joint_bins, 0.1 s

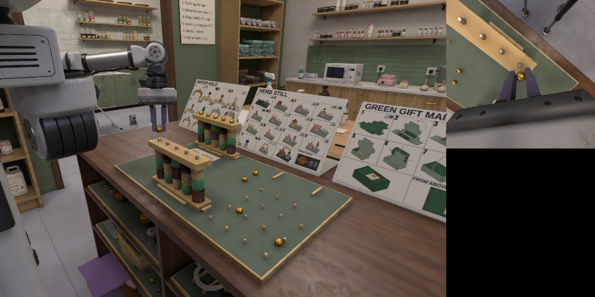R joints -95 101 74 125 57 98 96, 527 148 199, -16 -20 -97, -77 64 -1, 18. Torso joints 605. Base. Camera 137 -560 431, 64 68 -36, 73 -69 1

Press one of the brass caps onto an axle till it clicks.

128 128 128 128 128 128 127 18 128 128 128 128
